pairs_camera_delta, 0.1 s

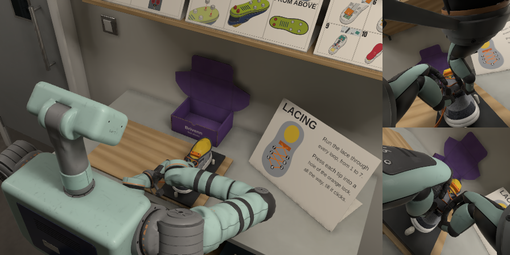R -13 189 1405, 4 67 74, 38 -70 61, 0, tips 15 31 90, 16 43 92, 5 38 53. L -43 169 1407, 66 36 66, -24 93 -27, 3, tips 14 -28 90, 15 -51 92, 5 -36 62. Base. Camera 1150, 0 -76 -65

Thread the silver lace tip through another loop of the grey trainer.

R: position x=+2 y=+1 z=+0 rotation rx=+0.9 ry=+1.0 rz=-1.1 thumb thumb_x=+0 thumb_y=+6 thumb_z=-3 index index_x=+1 index_y=-4 index_z=-3 middle middle_x=+0 middle_y=+0 middle_z=+0 | L: position x=+0 y=-1 z=+0 rotation rx=+1.4 ry=+0.7 rz=-0.8 grip=+1 thumb thumb_x=+0 thumb_y=+0 thumb_z=+0 index index_x=+0 index_y=+0 index_z=+0 middle middle_x=+0 middle_y=+0 middle_z=+0 | base forward=+0 left=+0 turn_left=+0.0
